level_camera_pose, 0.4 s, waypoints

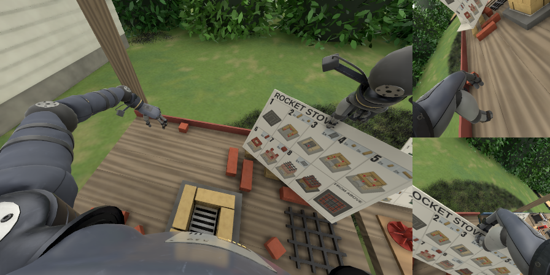R 381 304 286, 0 100 0, 79 0 62, 0, tips 15 38 124, 24 51 125, 6 51 125, -10 43 56, -22 42 51. L -279 577 522, 0 100 1, -100 0 8, 66, tips 15 -6 124, 24 -87 126, 6 -87 125, -10 -40 66, -21 -39 59. Base. Camera 1465, 0 80 60, 100 0 0
R595576321500600500579500562000t500500500i500500500m500500500r500500500l500500500 L430644380500600501400500508066t500500500i500500500m500500500r500500500l500500500 B500500500

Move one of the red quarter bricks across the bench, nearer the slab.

R595576322500600499579501562000t503521491i496490496m500492496r499500501l501500500 L430645381500600500400500508066i500501500l500500499 B501500395
